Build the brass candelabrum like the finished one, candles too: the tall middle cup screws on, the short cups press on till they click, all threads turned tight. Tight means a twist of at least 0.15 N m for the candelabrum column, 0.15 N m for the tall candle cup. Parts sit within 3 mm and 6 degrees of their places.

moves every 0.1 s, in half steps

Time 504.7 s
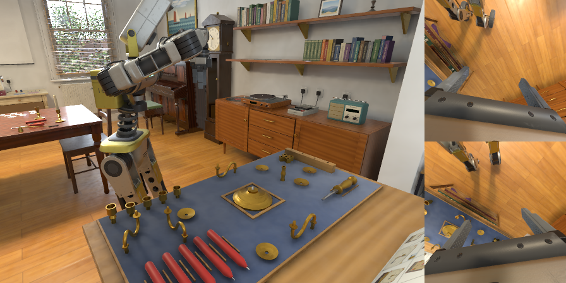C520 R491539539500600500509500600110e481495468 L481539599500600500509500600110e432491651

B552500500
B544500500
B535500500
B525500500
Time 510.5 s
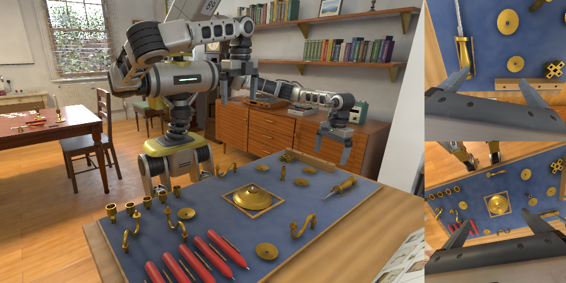C520 R523539447500600500583500556110e463495410 L615599464498600507456493590110e588545527

L523512450521486468500e496486419
L529496455518488466500e494482427
L528486459516490465500e491480435
L528480465514492467500e490478443
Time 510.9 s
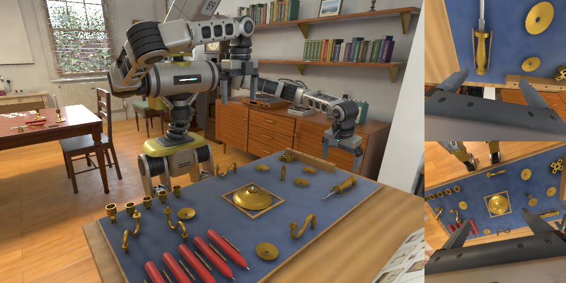C520 R523539447500600500583500556110e463495410 L621599454521595522446492584110e587541510

L527476471509494471500e491480453
L525474474507496475500e490482463
L518476480504496478500e493482471
L512482485504498484500e494488481
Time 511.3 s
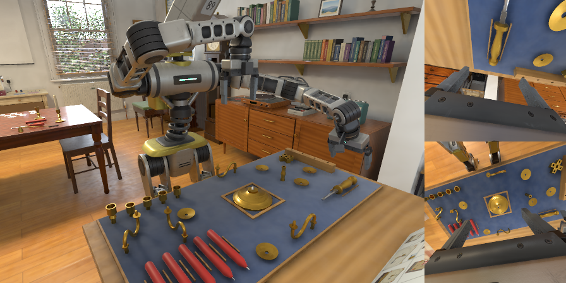C520 R523538447500600500583500556110e463495410 L626594448537588528442498581110e585537502

L507490493501498492500
hold
L502500500500500500500
L500500500
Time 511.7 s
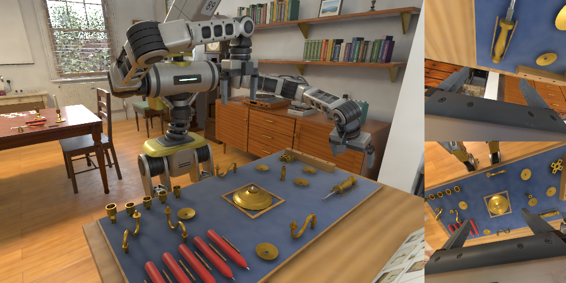C520 R523538447500600500583500556110e463495410 L627593447540587529441500581110e585537500

hold
R500500496
R501498476500498498500
R501498432500494498500e481534472
